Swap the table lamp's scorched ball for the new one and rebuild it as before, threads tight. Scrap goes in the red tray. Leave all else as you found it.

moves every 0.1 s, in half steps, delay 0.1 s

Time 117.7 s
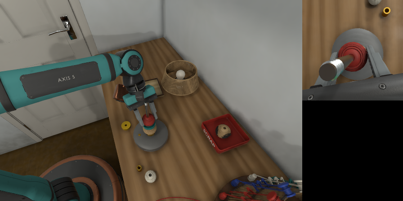C550 R492636336524588460413500450056

hold
hold
R498490500
R497478505
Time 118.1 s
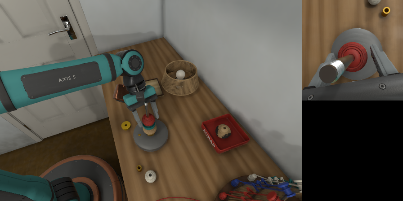C550 R492636336523589460413499450063

R492458511
R485434522
R476428530
R468442533
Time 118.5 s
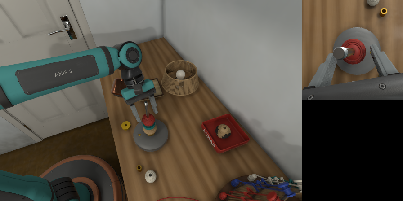C550 R490628340523589460413500450063

R456480531
R443522527
R429558523
R420578520
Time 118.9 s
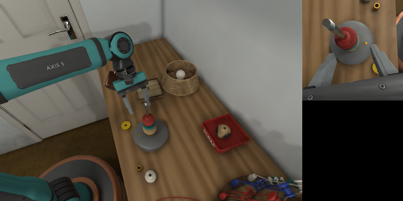C550 R480630345523588459413500450063

R416588518
R416594518
R426598517
R441600513
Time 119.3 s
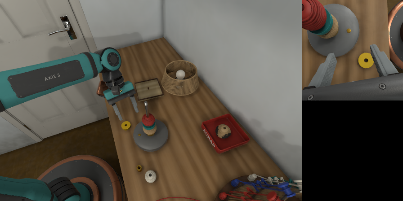C550 R467645348523588459413500450063

R461590510
R478570503
R490542501
R496520499
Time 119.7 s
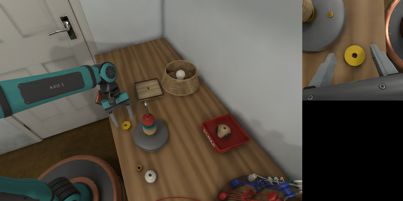C550 R463658349523588459413500450063

hold
hold
hold
R500508500
R500520500
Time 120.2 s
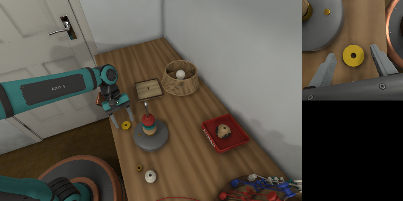C550 R463659349523589460413500450063

R498530500500498498500
R498530498
R498522498
hold
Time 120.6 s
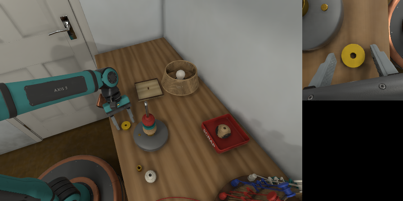C550 R463664349524588459414500449063

hold
hold
hold
R498496498500500500474
hold
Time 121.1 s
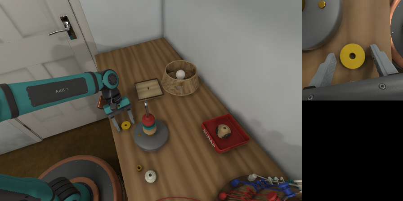C550 R463665349524588460414500449063

hold
hold
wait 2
R500492498
R500480498
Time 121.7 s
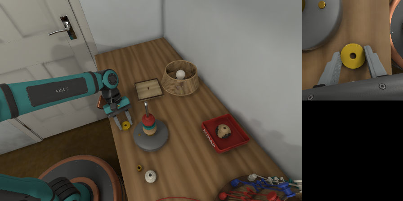C550 R463665349524588459414500449042

R500454498
R500424500
R502398498
R507380495500502500500
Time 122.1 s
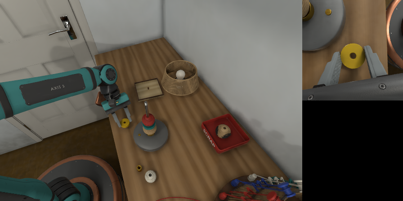C550 R463654349524588460414500449042

R515374490
R524372486
R532374483
R538376480
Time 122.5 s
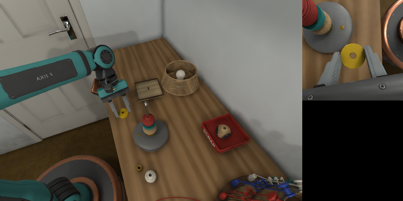C550 R467633348523589460414500450042

R541376480
R543376477
R549380477
R557386473
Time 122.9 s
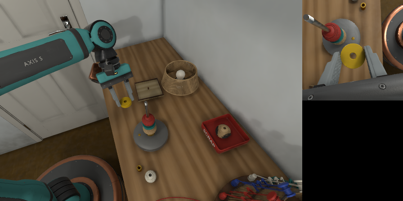C550 R474612344523589460413500450042

R566406468
R579434462
R577470462
R562502471
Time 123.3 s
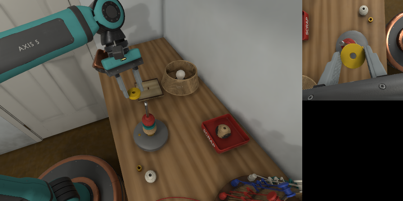C550 R488599338523589460413500450042

R538522480
R517532489
R505526495
R500516498
